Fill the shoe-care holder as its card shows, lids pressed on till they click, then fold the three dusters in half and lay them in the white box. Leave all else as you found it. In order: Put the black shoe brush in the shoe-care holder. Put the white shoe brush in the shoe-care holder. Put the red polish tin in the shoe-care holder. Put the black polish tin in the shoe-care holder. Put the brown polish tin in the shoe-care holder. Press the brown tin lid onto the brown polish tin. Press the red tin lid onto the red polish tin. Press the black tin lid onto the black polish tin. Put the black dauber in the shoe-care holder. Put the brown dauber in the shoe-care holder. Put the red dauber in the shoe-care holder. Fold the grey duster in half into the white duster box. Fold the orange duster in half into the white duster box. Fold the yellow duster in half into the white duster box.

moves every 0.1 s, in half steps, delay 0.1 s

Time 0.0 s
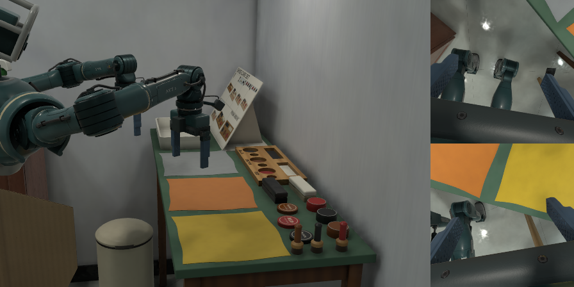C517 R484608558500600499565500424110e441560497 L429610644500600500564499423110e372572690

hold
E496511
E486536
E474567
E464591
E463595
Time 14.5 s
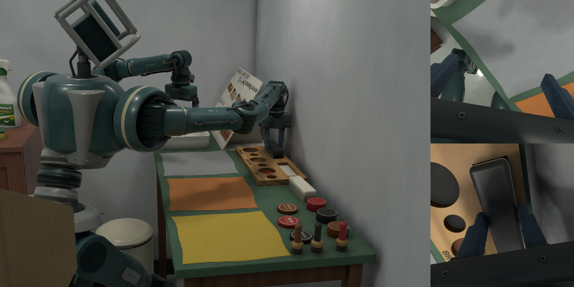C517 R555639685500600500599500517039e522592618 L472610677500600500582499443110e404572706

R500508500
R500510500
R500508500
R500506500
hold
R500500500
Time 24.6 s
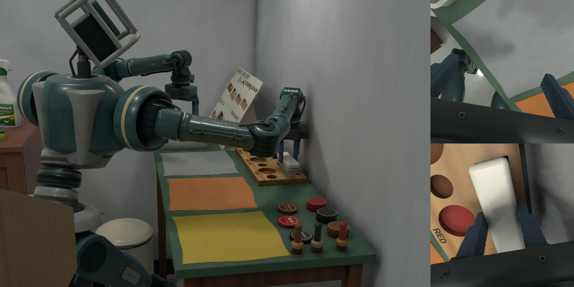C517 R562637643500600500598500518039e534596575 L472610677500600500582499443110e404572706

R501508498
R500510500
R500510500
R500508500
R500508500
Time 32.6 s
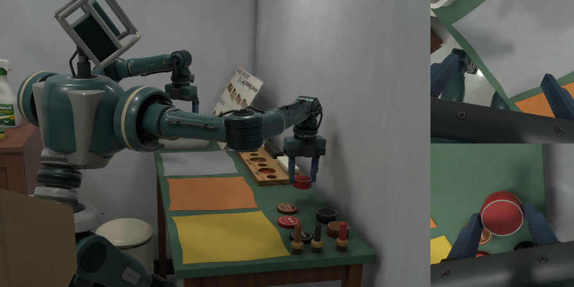C517 R563632589500600500598500518055e518578529 L472610677500600500582500443110e404572706

R454496585
R455498588
R458500589e537532563
R469502591
R474504593
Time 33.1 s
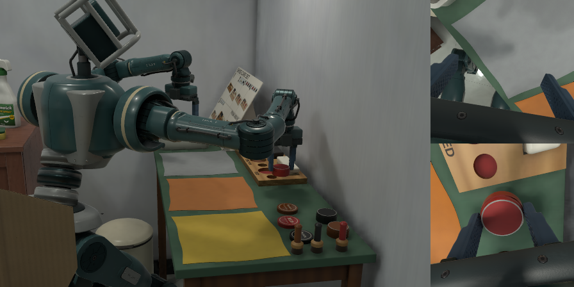C517 R551632612500600500598500517055e526587542 L472610677500600500582500443110e404572706

R476510594
R480512589
R486516567
R490518543
R494512521
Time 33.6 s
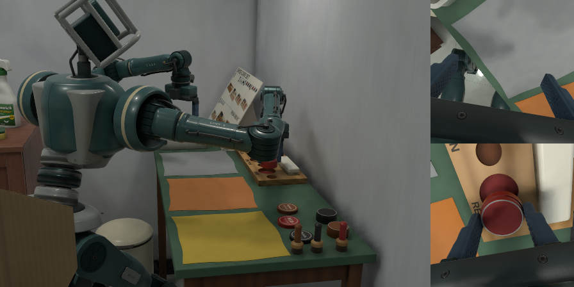C517 R544635636500600500598500517055e533595564 L471610677500600500582500443110e404572706

hold
hold
R501500498
hold
R500504500
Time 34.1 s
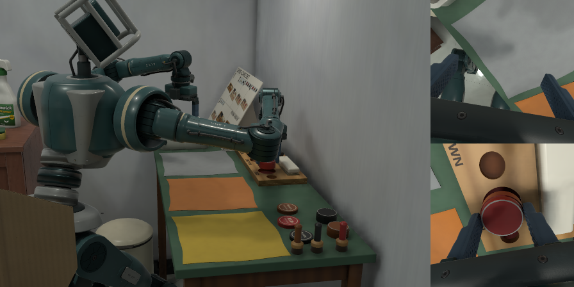C517 R544636637500600500598500517055e533596565 L472610677500600500582499443110e404572706

R501508498
R501510498
R501508498
R500508500
R500510500
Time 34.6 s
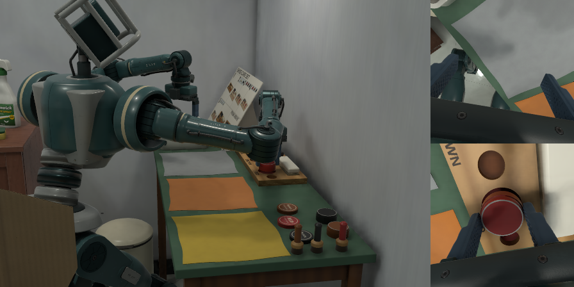C517 R544638637500600500598500517055e533596564 L472610677500600500582499443110e404572706

R500510500
R500510500
R500508500
R500508500
R500508500
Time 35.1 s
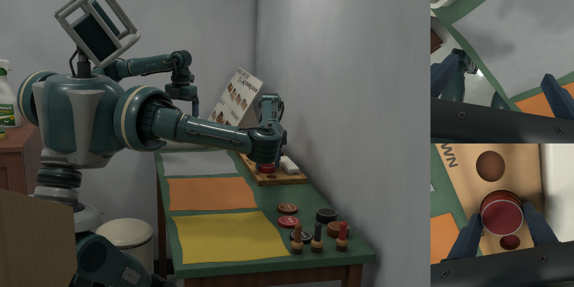C517 R544640637500600500598500518055e532597564 L472610677500600500582499443110e404572706

R500510500
R500510500
R500510500
R500508500
R500500500
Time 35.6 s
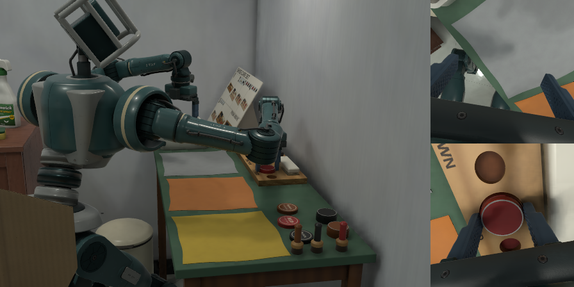C517 R544642637500600500598500517055e532597563 L471610677501600500582499443110e404572706

hold
hold
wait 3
R500500500500500500511
hold
hold
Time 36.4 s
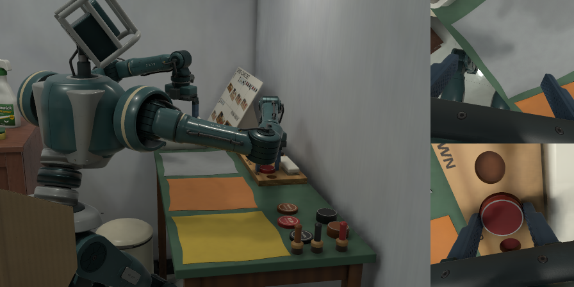C517 R544642637500600500598500517056e532597564 L471610677500600500582499443110e404572706

hold
hold
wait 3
R500478500
R501458496
R505448481
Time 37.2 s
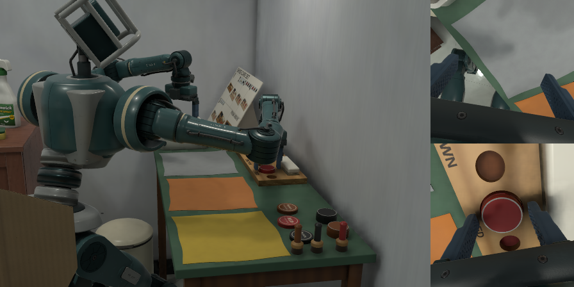C517 R544638637500600500598500517066e533596564 L472610677500600500582499443110e404572706

R508452460500500500503
R514470435
R520486418
R521494410
R523496410
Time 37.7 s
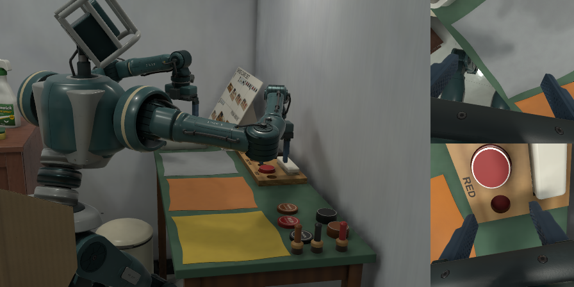C517 R548631622500600500598500517069e531591553 L472610677500600500582499443110e404572706

R525498409
R529498410
R534500413
R538502414
R540502415
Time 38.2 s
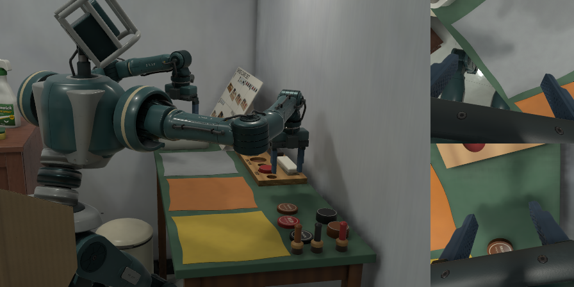C517 R557630596500600500598500518069e520580531 L471610677500600500582499443110e404572706

R542502415
R542502415
R540502415e474482473
R540502415e477492476
R539504416e481492482
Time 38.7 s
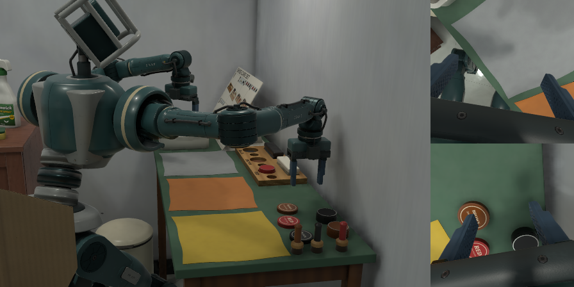C517 R567631576500600500598500518069e514574524 L471610677501600500582499443110e404572706

R539510418
R534518421
R525520437
R517516455
R508510477
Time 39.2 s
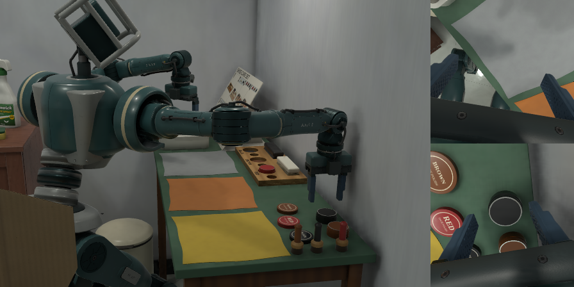C517 R575634557500600500598500518069e510572520 L472610677501600500582499443110e404572706

hold
R500500500
hold
R500502500
R500510500
R500518500
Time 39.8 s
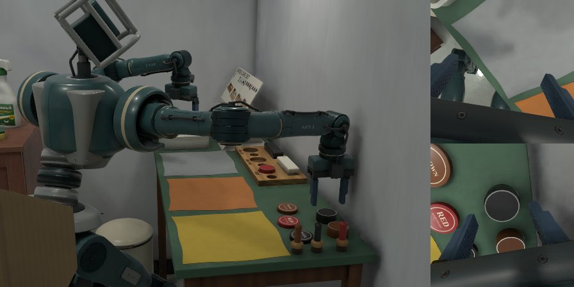C517 R576635555500600500598500518069e510572520 L471610677500600500582499443110e404572706

R499528502
R499536502
R499532502
R500522500
hold
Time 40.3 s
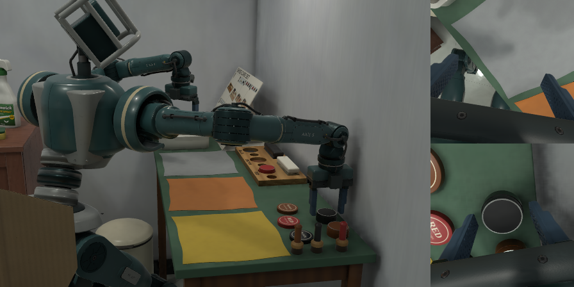C517 R576643555500600500598500518069e510573521 L472610677500600500582499443110e404572706

hold
hold
R501500498500500500495
hold
R500500500500500500495
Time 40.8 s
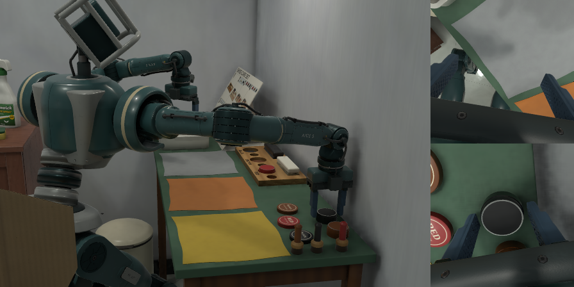C517 R576644555500600500598500518064e511573521 L471610677500600500582499443110e404572706

hold
R500500500500500500495
R500500500
R500500500500500500495
hold
R500500500500500500495
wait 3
R500480500
